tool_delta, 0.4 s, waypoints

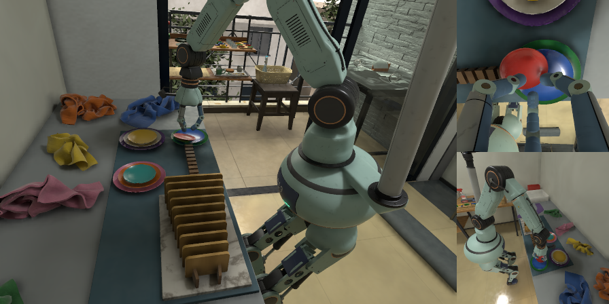R -107 474 910, -3 100 -7, 38 8 92, 24, tips 0 -20 147, 18 10 146, -17 10 146. Base. Camera 548, 5 53 85, 100 -9 0

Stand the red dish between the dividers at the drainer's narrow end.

R501460484448500500499t500500500i500500500m500501500 B500500500
